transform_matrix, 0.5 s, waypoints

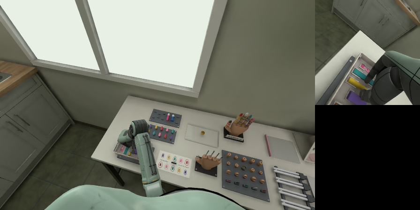R 273 426 31, 13 -14 -98, -36 92 -18, 8, tips 19 36 148, 21 75 150, 8 52 89, -13 48 79. Base. Head 41 49. Camera 89 52 847, 50 44 -75, 66 -75 0
matrix: -0.924 -0.357 0.135 0.273 -0.374 0.917 -0.140 0.426 -0.074 -0.180 -0.981 0.031; gripper: 0.008; thumb: 0.019 0.036 0.148; index: 0.021 0.075 0.150; middle: 0.008 0.052 0.089; ring: -0.013 0.048 0.079
base: 0.000 0.000 0.000
head: 0.719 0.848

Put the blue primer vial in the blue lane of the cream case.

matrix: -0.924 -0.357 0.137 0.317 -0.366 0.929 -0.049 0.417 -0.110 -0.095 -0.989 0.064; gripper: 0.011; thumb: 0.019 0.035 0.149; index: 0.020 0.078 0.150; middle: 0.007 0.052 0.089; ring: -0.014 0.049 0.079
head: 0.717 0.849
